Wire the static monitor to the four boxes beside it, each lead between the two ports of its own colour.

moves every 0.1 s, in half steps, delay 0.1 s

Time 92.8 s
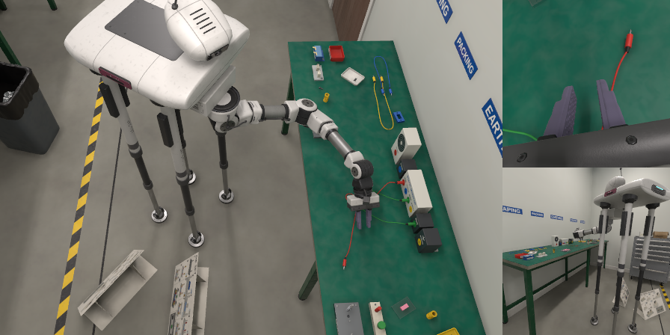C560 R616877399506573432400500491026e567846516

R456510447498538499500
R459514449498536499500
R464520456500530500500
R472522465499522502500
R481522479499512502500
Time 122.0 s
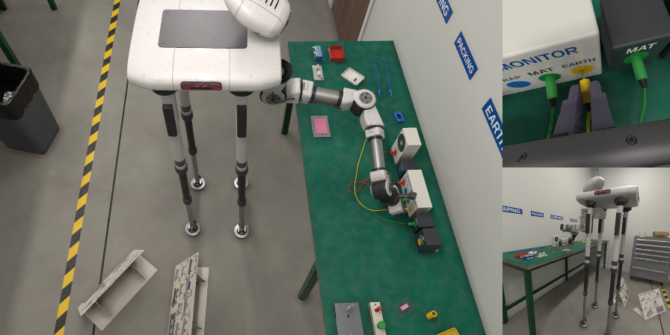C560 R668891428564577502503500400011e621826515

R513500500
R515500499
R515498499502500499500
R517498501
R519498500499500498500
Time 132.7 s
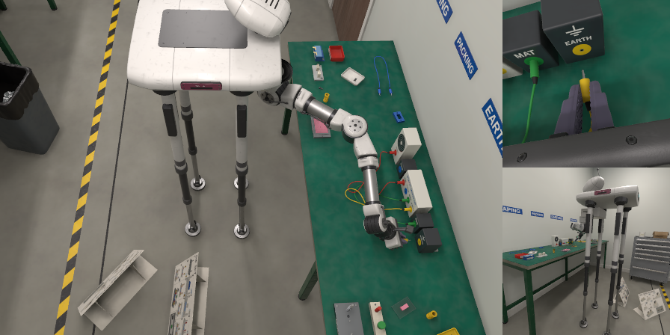C560 R660887393569572503503501400011e607821478

R520512502
hold
hold
hold
R503500501
R507500502
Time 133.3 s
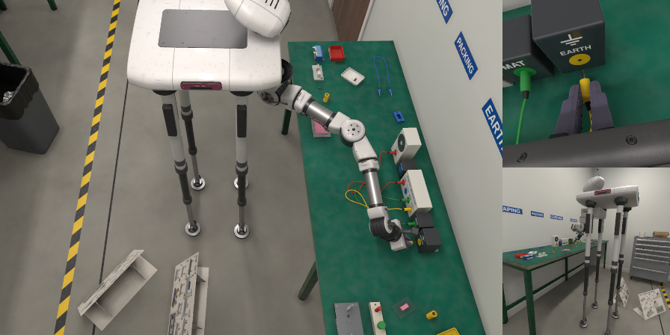C560 R665891392570572502503500400011e606824477

R509502501
R509502501
R511504501
R511502503
R511502503
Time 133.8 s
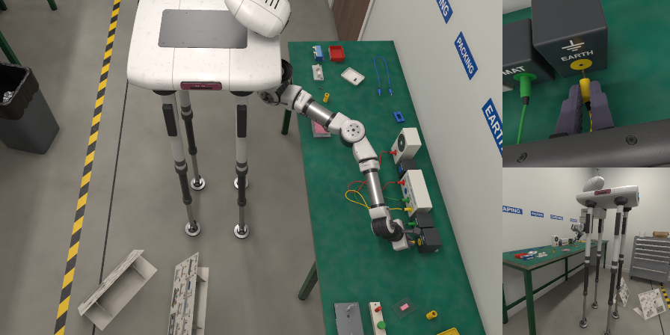C560 R668891393570572502503500400011e606825476

R511500503
R513500500
R513500500
R513500500
R513498502
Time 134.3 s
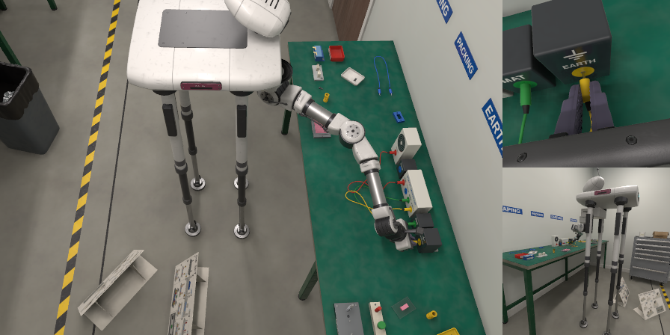C560 R670891393569572502503500400011e605826476

R515498501
R520498502
R517498501
R522498501
R523498501
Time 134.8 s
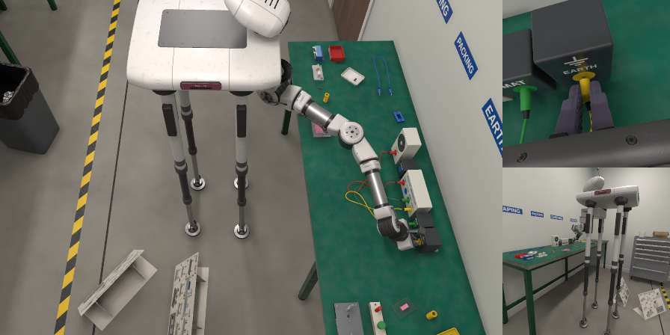C560 R672891393568573503504500400011e605826475

R526498502
R522496501
hold
R518496502
R515498501
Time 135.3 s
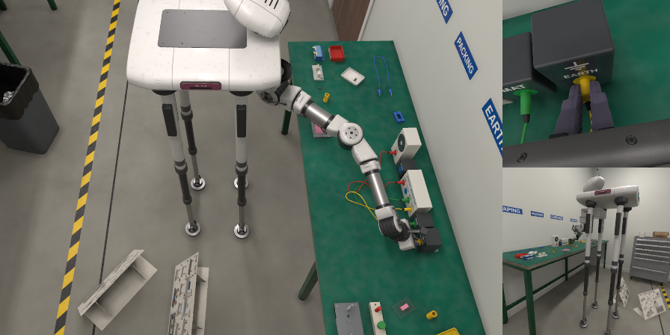C560 R673891393568573503504501400011e604827474

R511498501
R507498502
R504498501
R500498500
R498498501
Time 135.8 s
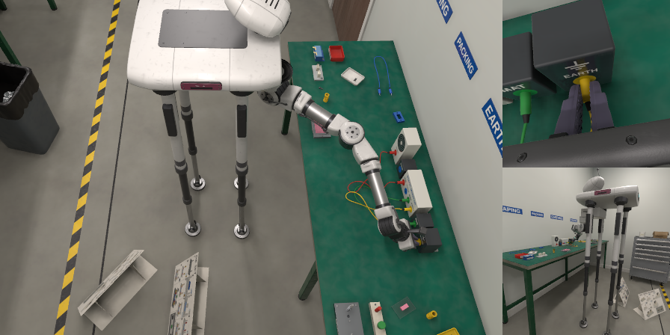C560 R673891393569572502503500400011e605827475

hold
hold
R498498501500500500515
R500498500
hold
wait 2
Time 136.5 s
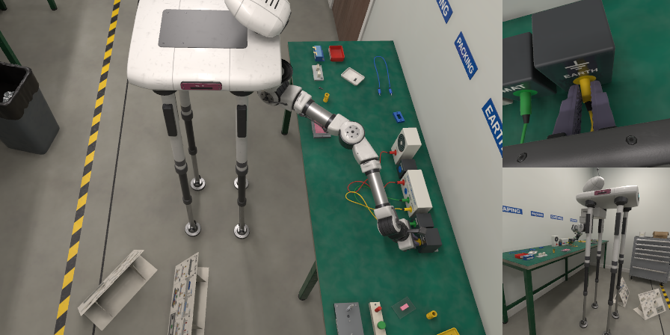C560 R673891393569572502503500400020e605826476

hold
hold
R492490503
R484478508
R474458517500502500500
R468444530501506502500
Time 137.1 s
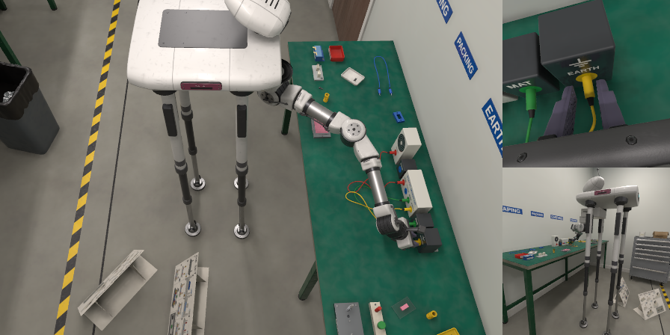C560 R671888394570572502503500400026e606825477

R467426547501512502500e541430579
R472418562501518502500e541416596
R479416577501522502500e538418612
R486422585501524504500
R495434592501526504500
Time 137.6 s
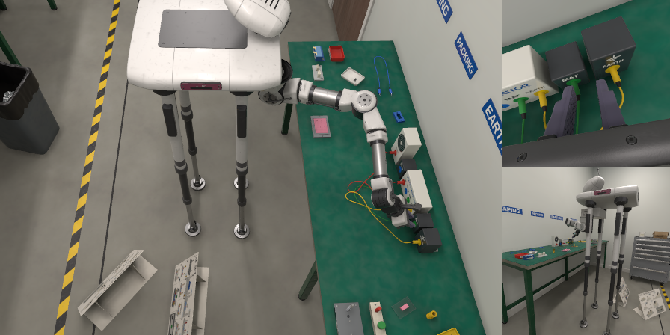C560 R664868410568573491487500401026e617804504

R501444599503528503500
R506454606503528501500
R505460610501526504500
R506466612501526504500e492498646
R508468613501528504500e482506647
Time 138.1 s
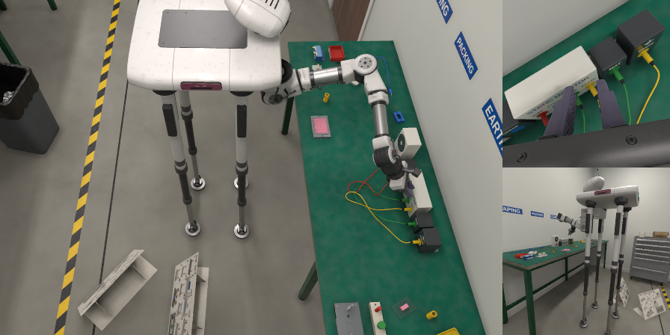C560 R664856436562575477465500406026e618795539

R511474614503528503500e470504643
R509476615503526501500
R507482614503526501500
R507486616501526504500
R508490618501526504500
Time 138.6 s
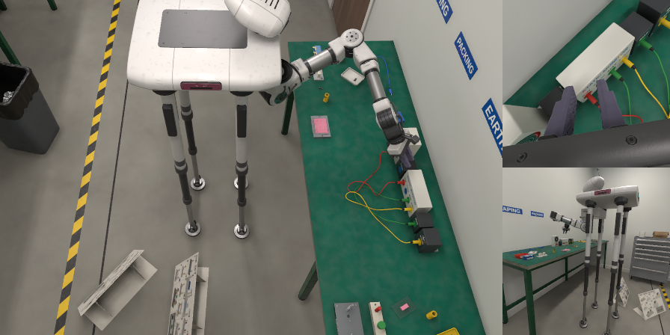C560 R666850465554576464444500417026e607796572

R508492618503526503500
R508494618503528501500
R508496618503528501500
R507500620503526503500
R506500618503526503500
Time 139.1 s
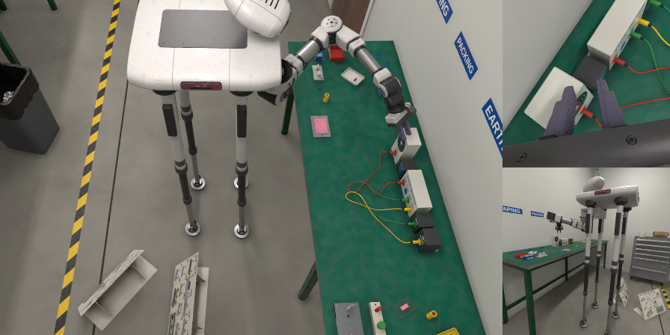C560 R668848495543578454426500432026e590803595

R506504618503528501500
R508506618503528501500
R506510618504528501500
R505510616504526501500
R506514618504526501500
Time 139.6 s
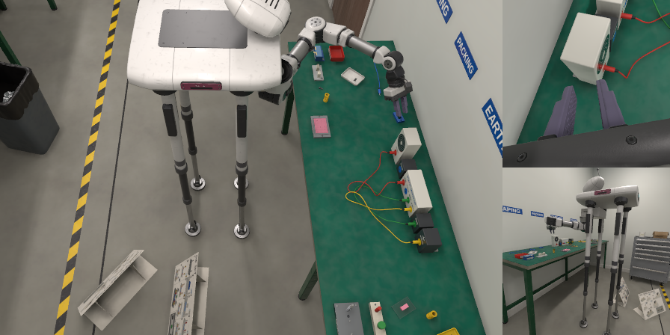C560 R669850524530579447413500451026e578816607

R506516618503528503500
R505520616503528503500
R505522616504526501500
R505524616504526501500
R505528616504528501500
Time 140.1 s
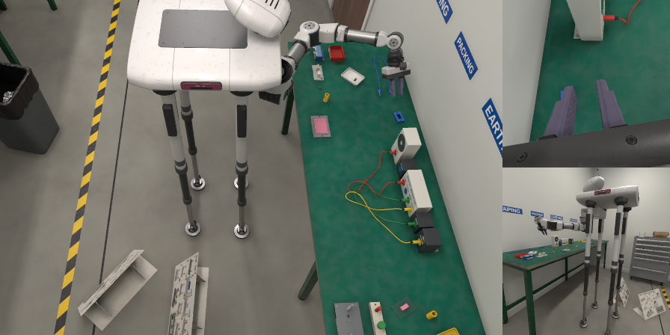C560 R671855554516581443404500473026e575823609

R505534614504528501500
R504538613504526501500e521498489
R505544608504526501500e526496483
R505552604504526499500
R505568597504524499500
